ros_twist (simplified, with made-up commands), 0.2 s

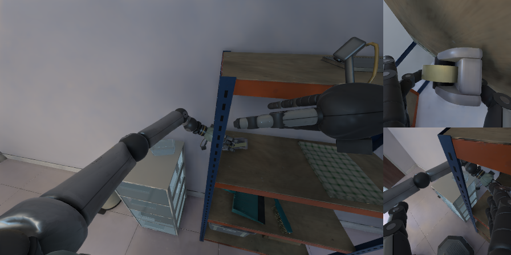R 395 -67 567, 42 76 -50, 75 -60 -27, 126, tips 0 -75 145, 23 74 147, 0 74 147, -23 74 147. L 699 -50 204, 4 -91 -41, 78 29 -56, 65, tips 0 40 145, 23 -87 141, 0 -43 147, -23 -84 143. Camera 141 20 719, 77 19 -61, 24 -97 0

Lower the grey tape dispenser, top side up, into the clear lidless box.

right_twist: {linear: {x: 0.000, y: 0.000, z: 0.000}, angular: {x: 0.00, y: 0.00, z: 0.00}}
right_gripper: {position: 0.126}
right_thumb: {thumb_x: 0.000, thumb_y: 0.000, thumb_z: 0.000}
right_index: {index_x: 0.000, index_y: 0.000, index_z: 0.000}
right_middle: {middle_x: 0.000, middle_y: 0.000, middle_z: 0.000}
right_ring: {ring_x: 0.000, ring_y: 0.000, ring_z: 0.000}
left_twist: {linear: {x: 0.033, y: 0.009, z: 0.001}, angular: {x: -0.20, y: 0.56, z: 0.01}}
left_gripper: {position: 0.051}
left_thumb: {thumb_x: 0.000, thumb_y: 0.000, thumb_z: 0.000}
left_index: {index_x: 0.000, index_y: 0.000, index_z: 0.000}
left_middle: {middle_x: 0.000, middle_y: 0.000, middle_z: 0.000}
left_ring: {ring_x: 0.000, ring_y: 0.000, ring_z: 0.000}
